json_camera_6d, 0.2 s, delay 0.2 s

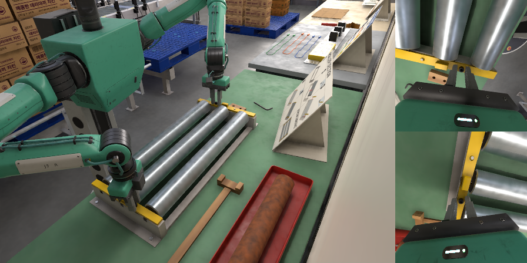R -180 203 743, 6 80 60, 20 -60 78, 21. L 83 -135 1174, 6 80 59, -87 -25 42, 20. Base. Camera 1517, -6 -80 -59
{"right": {"position": [-0.180, 0.203, 0.743], "rotation": [-0.978, -0.070, 0.196, 0.199, -0.596, 0.778], "gripper": 0.021}, "left": {"position": [0.083, -0.135, 1.174], "rotation": [-0.489, 0.542, -0.684, -0.870, -0.249, 0.424], "gripper": 0.020}, "base": [0.000, 0.000, 0.000]}

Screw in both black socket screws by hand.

{"right": {"position": [-0.180, 0.204, 0.743], "rotation": [-0.708, 0.455, -0.541, -0.704, -0.390, 0.594], "gripper": 0.021}, "left": {"position": [0.083, -0.135, 1.173], "rotation": [0.446, 0.511, -0.735, -0.893, 0.311, -0.326], "gripper": 0.020}, "base": [0.000, 0.000, 0.000]}
